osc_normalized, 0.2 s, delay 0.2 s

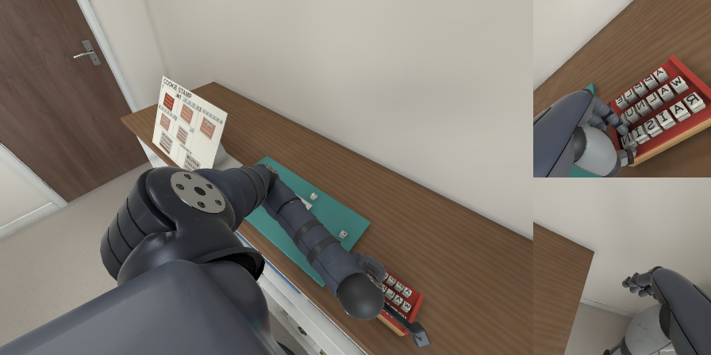R 486 -199 470, 0 0 -100, 100 0 0, 96, tips 15 -12 123, 21 106 124, 4 106 125, -13 107 122, -28 104 102. L 395 98 49, 3 1 -100, -96 -29 -4, 8, tips 15 -31 124, 16 -63 125, 7 -45 63, -10 -42 56, -22 -42 51. Base. Head 59 47. Camera 92 68 651, 35 58 -73, 85 -52 0

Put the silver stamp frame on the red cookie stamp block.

[0.000, 0.000, 0.000, 0.000, 0.000, 0.000, -1.00, 0.000, 0.000, 0.000, 0.000, 0.000, 0.000, 0.000, 0.000, 0.000, 0.000, 0.000, 0.000, 0.000, 0.000, 0.000, 0.020, 0.067, 0.063, 0.006, -0.025, 0.000, 0.39, 0.000, 0.092, 0.006, 0.004, -0.089, 0.000, -0.003, 0.001, 0.015, 0.000, 0.000, 0.014, -0.001, 0.003, 0.008, 0.000, 0.000, 0.000, 0.000, 0.000]
